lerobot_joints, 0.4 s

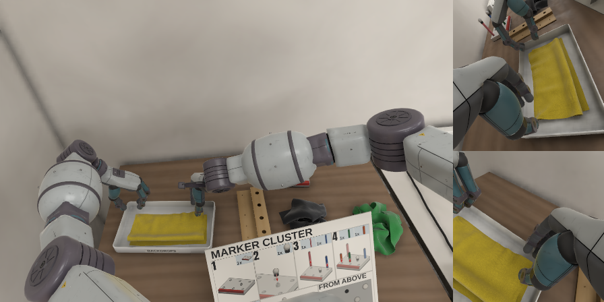R joints 88 7 -103 77 42 -56 97, 734 227 76, -9 25 -96, 99 -4 -10, 31, tips 21 32 153, 30 84 155, 6 84 155. L joints 72 37 -48 41 90 -85 -96, 795 442 87, 0 8 -100, -4 100 8, 32, tips 21 -32 153, 30 -84 155, 6 -85 154. Torso joints 530. Base. Camera 28 240 931, 73 -14 -66, -24 -97 -6
{"right_j1.pos": 87.7, "right_j2.pos": 7.3, "right_j3.pos": -102.6, "right_j4.pos": 77.0, "right_j5.pos": 42.4, "right_j6.pos": -56.2, "right_j7.pos": 96.8, "right_grip.pos": 26, "right_thumb_x.pos": 20.8, "right_thumb_y.pos": 32.3, "right_thumb_z.pos": 153.0, "right_index_x.pos": 30.1, "right_index_y.pos": 83.9, "right_index_z.pos": 154.5, "right_middle_x.pos": 5.6, "right_middle_y.pos": 84.3, "right_middle_z.pos": 154.8, "left_j1.pos": 71.8, "left_j2.pos": 37.0, "left_j3.pos": -47.8, "left_j4.pos": 40.7, "left_j5.pos": 90.4, "left_j6.pos": -84.8, "left_j7.pos": -95.6, "left_grip.pos": 27, "left_thumb_x.pos": 21.0, "left_thumb_y.pos": -32.0, "left_thumb_z.pos": 152.9, "left_index_x.pos": 29.7, "left_index_y.pos": -84.4, "left_index_z.pos": 154.5, "left_middle_x.pos": 5.7, "left_middle_y.pos": -84.5, "left_middle_z.pos": 154.4, "t1.pos": 530.3, "forward.pos": 0.0, "left.pos": 0.0, "turn_left.pos": 0.0}

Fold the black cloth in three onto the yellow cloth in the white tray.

{"right_j1.pos": 89.3, "right_j2.pos": 7.5, "right_j3.pos": -102.2, "right_j4.pos": 77.5, "right_j5.pos": 44.3, "right_j6.pos": -56.7, "right_j7.pos": 95.8, "right_grip.pos": 29, "right_thumb_x.pos": 21.8, "right_thumb_y.pos": 30.4, "right_thumb_z.pos": 153.0, "right_index_x.pos": 30.1, "right_index_y.pos": 85.6, "right_index_z.pos": 154.5, "right_middle_x.pos": 5.7, "right_middle_y.pos": 85.7, "right_middle_z.pos": 154.8, "left_j1.pos": 72.8, "left_j2.pos": 37.3, "left_j3.pos": -47.6, "left_j4.pos": 41.6, "left_j5.pos": 90.3, "left_j6.pos": -86.0, "left_j7.pos": -94.3, "left_grip.pos": 29, "left_thumb_x.pos": 21.0, "left_thumb_y.pos": -30.0, "left_thumb_z.pos": 152.9, "left_index_x.pos": 29.7, "left_index_y.pos": -85.1, "left_index_z.pos": 154.5, "left_middle_x.pos": 5.7, "left_middle_y.pos": -85.3, "left_middle_z.pos": 154.3, "t1.pos": 530.5, "forward.pos": 0.0, "left.pos": 0.0, "turn_left.pos": 0.0}
